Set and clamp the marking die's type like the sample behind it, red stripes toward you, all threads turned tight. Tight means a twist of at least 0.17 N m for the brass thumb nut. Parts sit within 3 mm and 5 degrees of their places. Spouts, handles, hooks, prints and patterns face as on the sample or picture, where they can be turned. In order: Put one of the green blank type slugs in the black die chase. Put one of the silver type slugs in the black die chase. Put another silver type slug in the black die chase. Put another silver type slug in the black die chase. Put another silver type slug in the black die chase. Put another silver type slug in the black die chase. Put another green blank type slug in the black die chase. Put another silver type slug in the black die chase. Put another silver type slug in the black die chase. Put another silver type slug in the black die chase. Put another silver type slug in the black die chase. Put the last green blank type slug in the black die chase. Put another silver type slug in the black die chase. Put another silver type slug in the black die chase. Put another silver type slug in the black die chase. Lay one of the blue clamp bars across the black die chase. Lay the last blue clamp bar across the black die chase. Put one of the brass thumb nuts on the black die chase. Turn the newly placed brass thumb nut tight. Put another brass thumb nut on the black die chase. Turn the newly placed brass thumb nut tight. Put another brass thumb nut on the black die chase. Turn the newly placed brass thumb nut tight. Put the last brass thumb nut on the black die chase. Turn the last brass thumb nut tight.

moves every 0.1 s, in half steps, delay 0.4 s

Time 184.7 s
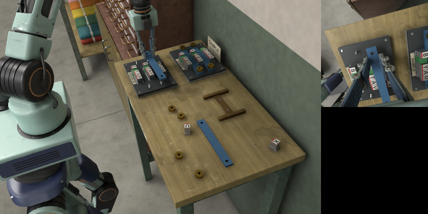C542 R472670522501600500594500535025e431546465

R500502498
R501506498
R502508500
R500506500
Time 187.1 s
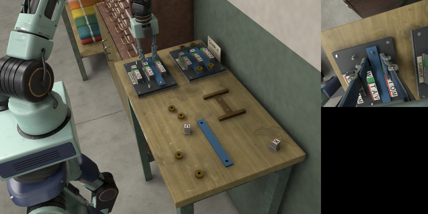C542 R471678522500600500594500533034e433550468

R505460488
R515470469
R526488448
R540498428
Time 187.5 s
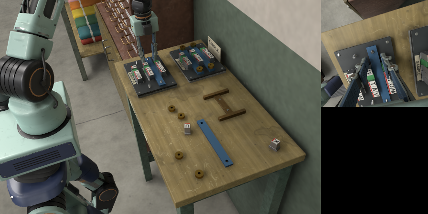C542 R471674522500600500594500533035e432549467

R548500412
R550500403
R548498404
R550500401
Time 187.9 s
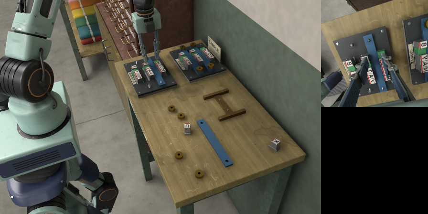C542 R476669513500600500594500533035e432544462

R550500403
R552500403e531488451
R550500403
R552500401
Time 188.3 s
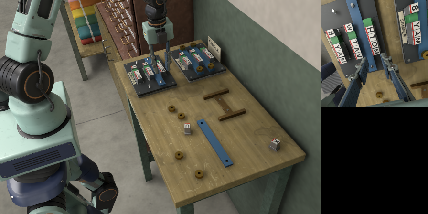C542 R487669492500600501594500533035e438539453

R550500403
R550500403
R552500401
R550500403
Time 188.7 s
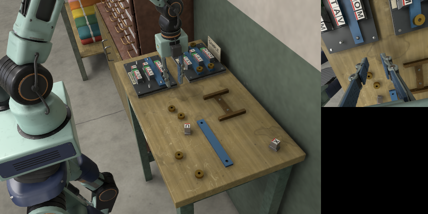C542 R499669467500600500594500533035e446536440

R551504405
R546510412
R539516426
R526518448
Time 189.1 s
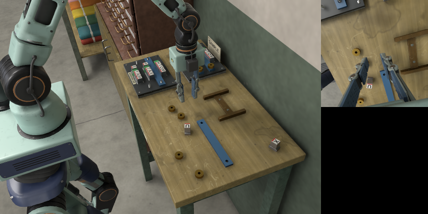C542 R510669446500600500594500533035e452536430

R517514469
R507506486
R501502498
hold
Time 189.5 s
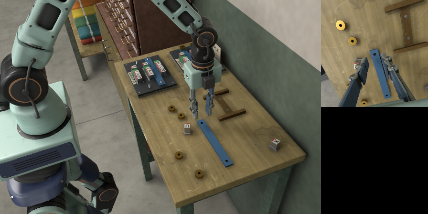C542 R518672430499600500594500533035e457538425

hold
R500508498
R500516498500498500500
R498524499
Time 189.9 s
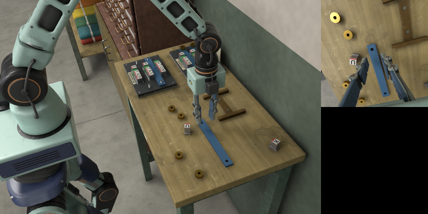C542 R520673428500600500594500533035e459540423

R498528499
R500530498
R500526498
R500520500
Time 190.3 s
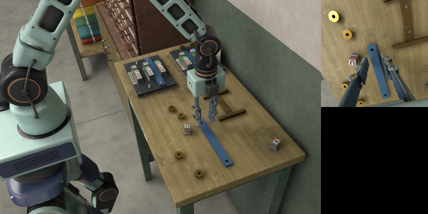C542 R519676427500600500594500534035e461541424

R500512500
R500506500
hold
R500500500
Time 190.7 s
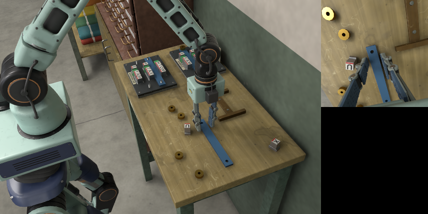C542 R519682427500600500594500534035e464544424

hold
R500500500500498500482
hold
hold
hold
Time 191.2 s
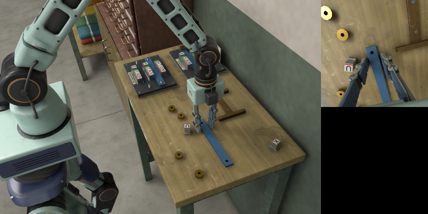C542 R519683427500600500594500534035e465544424

hold
hold
R500498500
R500488500
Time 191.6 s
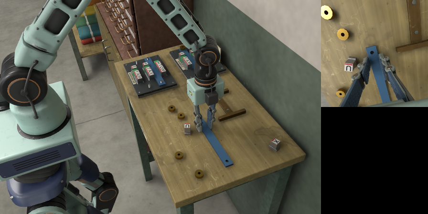C542 R519683427500600500594500535025e465544424

R500474500
R500452500
R497436503
R491440515
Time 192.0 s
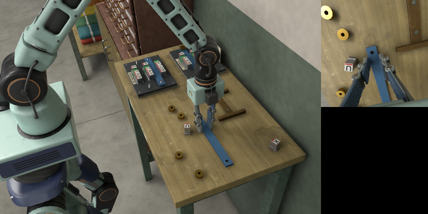C542 R519682427500600500594500535025e464544424

R481458530500500500500
R467480551
R455492569
R447500579
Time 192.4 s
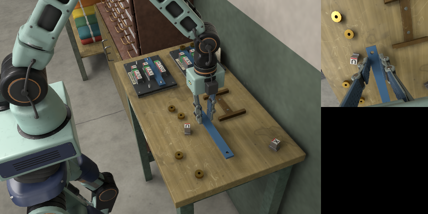C542 R519671428500600500594500534025e459539423

R443500586
R441500587
R440498589500502502500
R442498589
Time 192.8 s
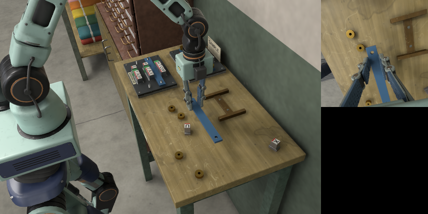C542 R511667440500600500594500534025e452535427

R442500589
R442500589
R440500589500500500500e473502531
R440500589e475504531
